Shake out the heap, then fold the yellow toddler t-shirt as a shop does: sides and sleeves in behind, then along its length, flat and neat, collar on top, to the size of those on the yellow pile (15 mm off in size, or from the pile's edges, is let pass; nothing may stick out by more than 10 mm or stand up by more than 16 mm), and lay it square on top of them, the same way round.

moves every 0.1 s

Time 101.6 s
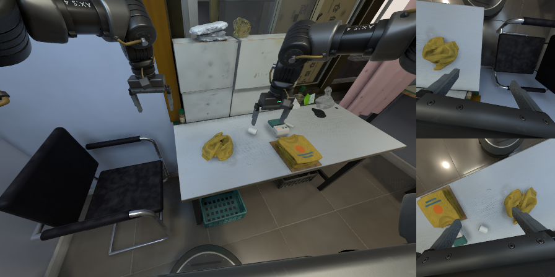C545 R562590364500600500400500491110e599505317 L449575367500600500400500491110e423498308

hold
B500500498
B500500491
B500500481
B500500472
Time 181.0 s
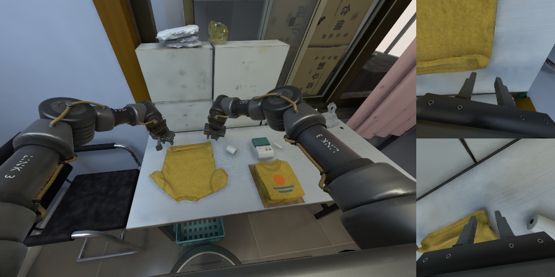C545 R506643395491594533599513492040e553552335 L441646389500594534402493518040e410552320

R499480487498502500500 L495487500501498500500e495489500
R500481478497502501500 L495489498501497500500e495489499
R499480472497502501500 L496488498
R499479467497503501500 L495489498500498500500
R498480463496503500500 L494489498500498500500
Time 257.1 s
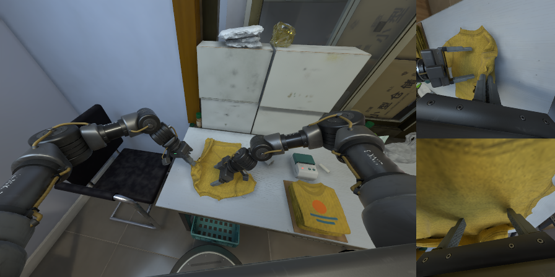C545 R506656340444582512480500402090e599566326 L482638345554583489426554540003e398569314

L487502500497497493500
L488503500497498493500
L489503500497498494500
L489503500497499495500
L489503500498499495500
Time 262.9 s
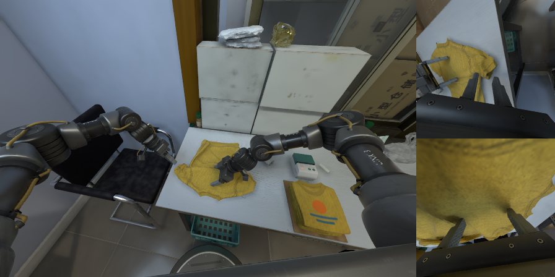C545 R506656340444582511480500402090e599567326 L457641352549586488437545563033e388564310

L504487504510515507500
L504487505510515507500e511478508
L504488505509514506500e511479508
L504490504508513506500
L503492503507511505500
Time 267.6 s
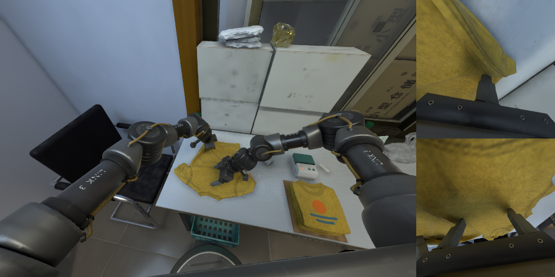C545 R506656340444582512480500402090e599567327 L508656392528588538480467592000e455570319

L506501501
L505501501
L504501501
L503501501
L502498500
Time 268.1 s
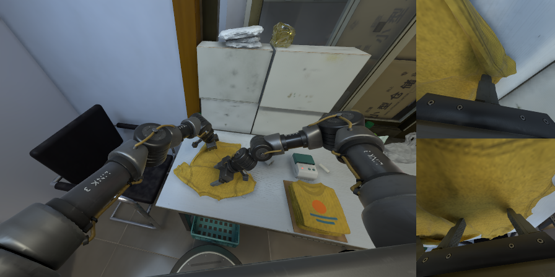C545 R506656340444582512480500402090e599567327 L510656392528588538480467592000e459571318

L500493500
L499488500
L499485500
L499484500
L498484499500500500510
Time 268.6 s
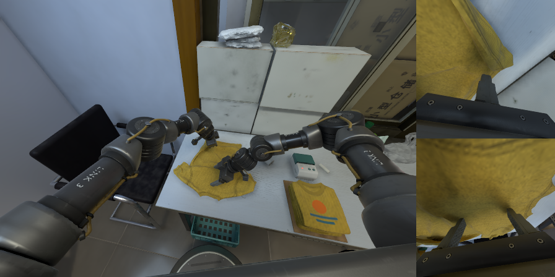C545 R506656340444582512480500402090e599567326 L510649392528588538480467592000e455567319

L493485496498498500508
L486486493495496500510
L480487489493494499500e476484506
L475486487492493499509
L471487484491492499500
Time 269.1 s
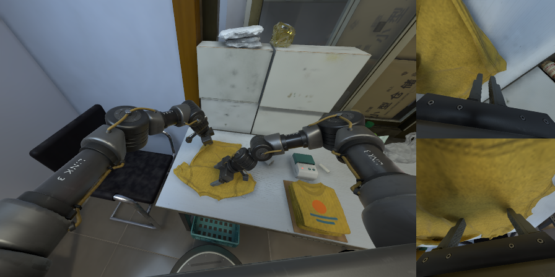C545 R506656340444582511480500402090e599567326 L501642387526591532471476593015e445560322

L470486484491492499505
L469487483490491499500
L469488483490491499505
L471489483490492499500
L473490485491493499505
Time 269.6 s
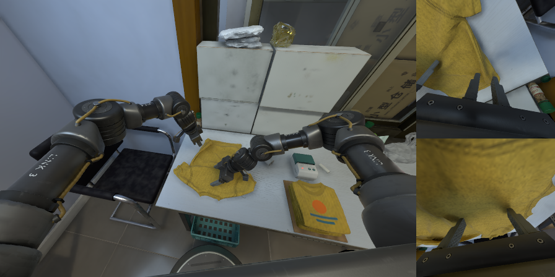C545 R506656340444582511480500402090e599567326 L486636379523595521458491590030e429555323

L479492488492494499500
L484494491494494499500
L491497495
hold
hold
hold
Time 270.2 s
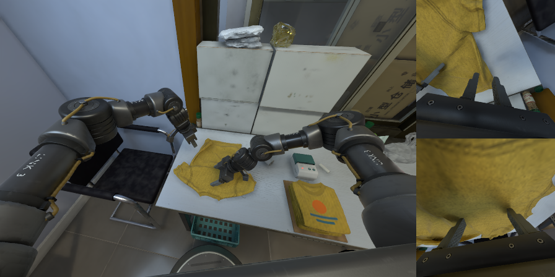C545 R506656340444582512480500402090e599567326 L481634376523596516452497588030e423553323

R500497500500500500503
R499491501500500500507 L500500500499500500500
R498486502
R497483501500500500503
R497484501
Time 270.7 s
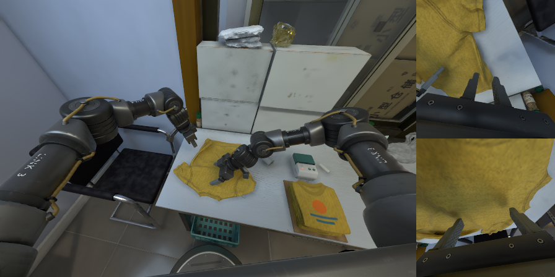C545 R506650340444582511480500402100e600564327 L481634376523596515452498588030e423553323

R498486501
R499492501
hold
hold
hold
R499500499 L499500499
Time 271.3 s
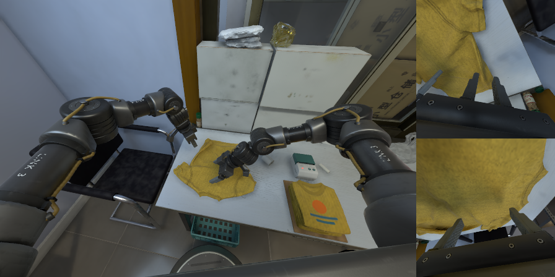C545 R505648340444582511480500402100e600561327 L481634376523596515452498588030e423553323

R498500499 L498500499 B500500498
R497500500500499500500 L497500499 B500500496
L496500500500499500500 B500500493
R497500500 L495500499e496496501 B500500491
R495500500500499500500 L494500499500499500500 B500500489
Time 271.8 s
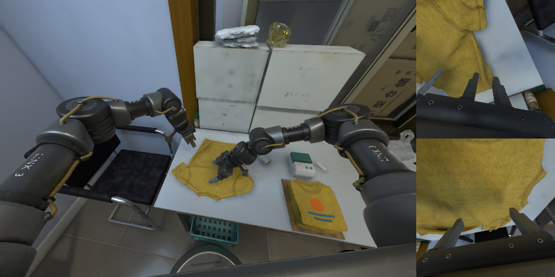C545 R504648340444582511481500402100e598561328 L479634375523596515451498587030e421553322

R492500500500498500500 L491499498500498500500 B500500487
R490500500500498500500 L487500498500497500500 B500500485
R488500500500497500500e487497505 L485500498500497500500 B500500484
R487500500500497500500 L483500497500497500500 B500500482
R485499500500497500500 L482500496500497500500 B500500481
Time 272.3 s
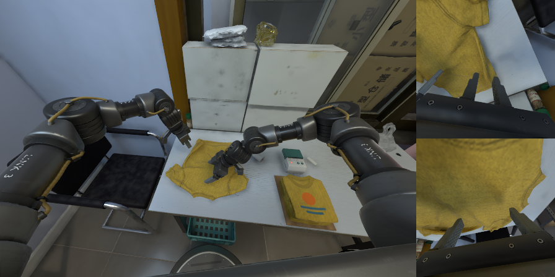C545 R499648340443582508486500401100e593561330 L472634374522596516447498585030e415552321

R484500499500496500500 L479500496500496500500 B500500480
R483500498500496500500 L478500495500496500500 B500500479
R482500499500496500500 L476500495500496500500 B500500478
R480499499500496500500 L475500494500496500500 B500500477
R480499498500495500500 L475500493500495500500 B500500477
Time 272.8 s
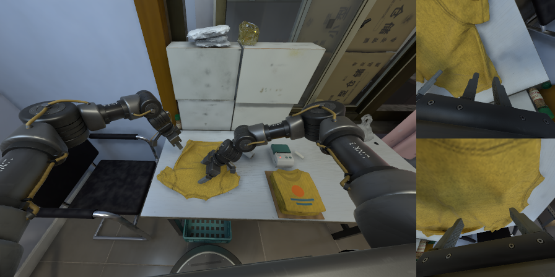C545 R489648340443582504493500400100e584561333 L460634372521596518441498581030e403553318

R479500497500495500500 L474500492500495500500 B500500476
R479500497500495500500 L473500492500495500500 B500500476
R479500497500495500500e477497504 L473500492500495500500 B500500476
R478500497501495500500 L473500491500495500500 B500500477
R478499496501495500500 L473499491500495500500e478496490 B500500477
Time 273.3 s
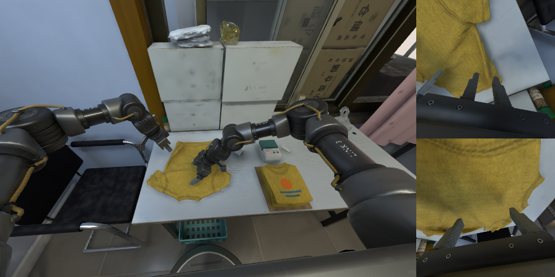C545 R479648339443582499502500400100e573561334 L447634367519596520434498575030e391554312

R478500495500495500500 L474499490500495500500 B500500478
R480500495500495500500 L475499490500495500500 B500500479
R480500495500495500500 L475501489499495500500 B500500481
R481499495500495500500 L476501489499495500500 B500500482
R481499495500496500500 L478500490500496500500 B500500483
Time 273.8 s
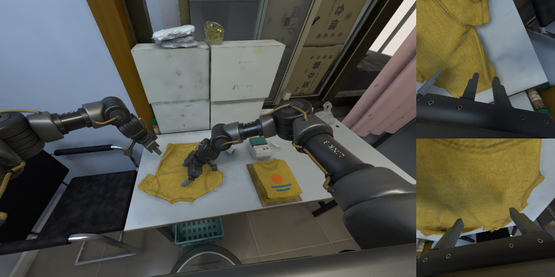C545 R469648336443582494511500401100e564562335 L435634362518596521428498569030e381553306

R483500495500496500500 L480499491500496500500 B500500484
R485500495500496500500 L482499491500497500500 B500500486
R487500496500497500500 L484500491500497500500 B500500488
R488500496500497500500 L485500492500497500500 B500500491
R489500497500498500500 L487500493500497500500 B500500493
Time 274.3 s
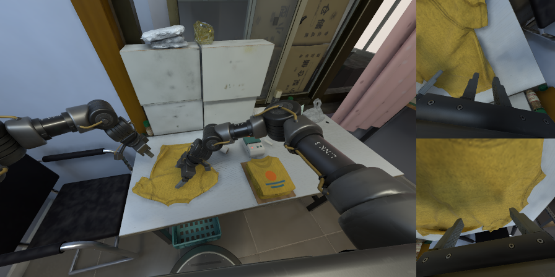C545 R461648334444582491516500401100e556562334 L426634358517596522424498565030e373553301

R491500497500498500500 L488500494 B500500494
R493500497500498500500 L492500495500498501500
R495500498 L494500496
R496499498500499500500 L495500497500499500500
R497499498 L496500498
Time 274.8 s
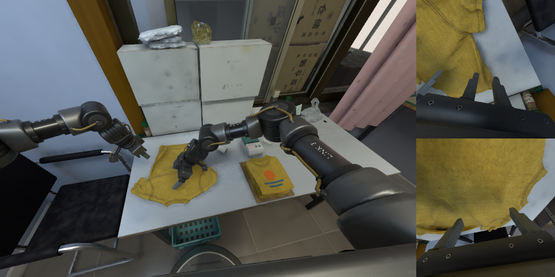C545 R458648333444582489519500402100e553563334 L422634356515596523422497563030e370553299

R497499499 L497500498
R499500500
hold
hold
hold
L500500499
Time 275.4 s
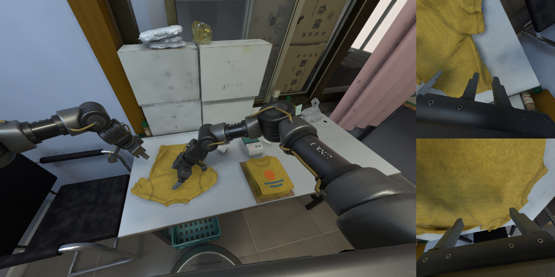C545 R458648333444582489519500402100e553563334 L422634356516596523422498563030e369553298

R497500499 L498501494498498500500
R494500499500500500504 L495503488496495500503
R490500498 L493505482494493500500
R487499498500500500503 L491507477493491501504
R485499498 L490508473491490501500
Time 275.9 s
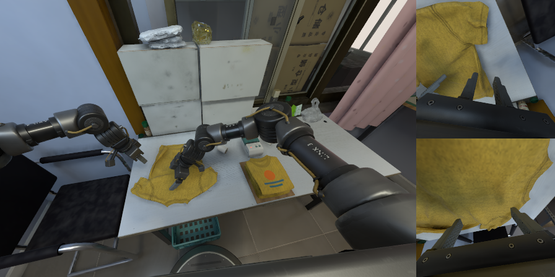C545 R454648332444582489519500402105e549563333 L419636349513598517417502556034e368554296

R485500498 L489509471491490501500
R484500498 L489509470491490500500
R484500497500500500503 L489510469491490500503e492498492
R485500497 L490510471491490501500
R486500498 L490510474492490501500
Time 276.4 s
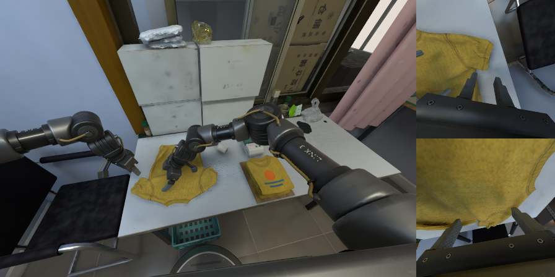C545 R447648331444582489519500402108e542564332 L414641335510599504408508539037e364554293

R488499499 L493511479493492500500
R490500499 L494512483494493500500e498500498
R494503499 L496513490e502497503
R497506499 L499514497
R500509500 L500516500
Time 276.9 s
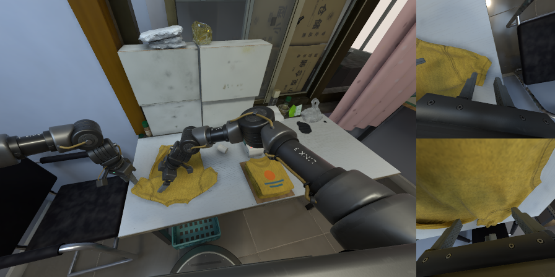C545 R442649331444582489519500402108e538566330 L411648328510599497405510530037e363556291

R500512500 L501518500
R499514500 L500518500
R499513500 L500517500
R500511499 L500513500
R500508499 L500510500
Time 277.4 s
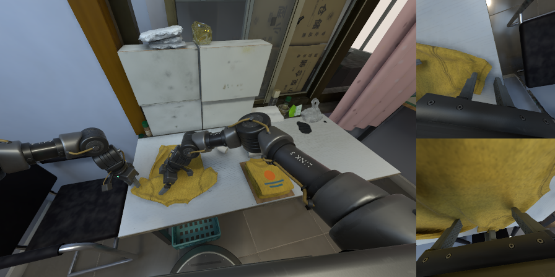C545 R442655331444582489519500402108e536570329 L411656328510599497405510530037e364561292

R500504500 L501506500500500500500
hold
R500501500
L499500500500500500496
L500500500
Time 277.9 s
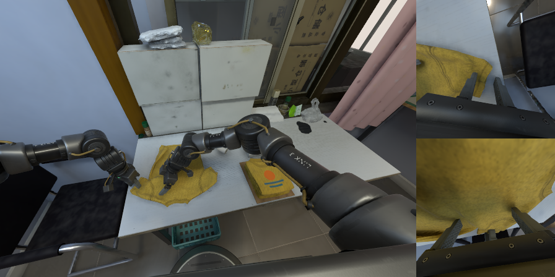C545 R442656331444582489519500402108e536571329 L411658328510599497405510530036e365562292

L501500500500500500492
hold
L502501499500500500495
hold
L502501499500500500495
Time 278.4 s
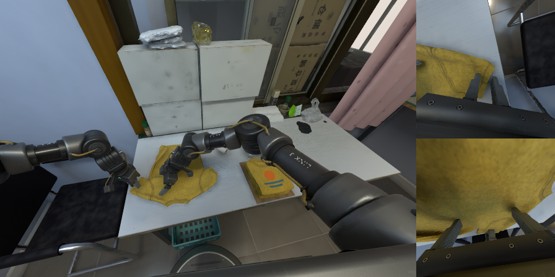C545 R442656331444582489519500402108e536571329 L412658328510599497405510530019e365562292

L502501499
L503500499500500500495
L503501499
L503501500500500500496
L503501500
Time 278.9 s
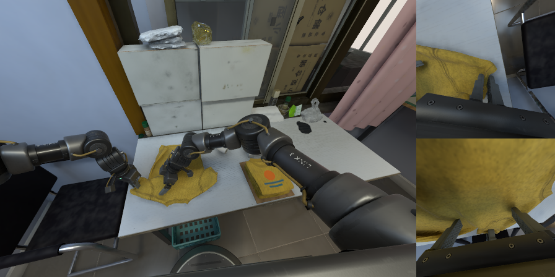C545 R442656331444582489519500402108e536571329 L413658327510599497405510530010e365562293

L502501499500500500497
L502501499
hold
L501501500
L501501500499500500495
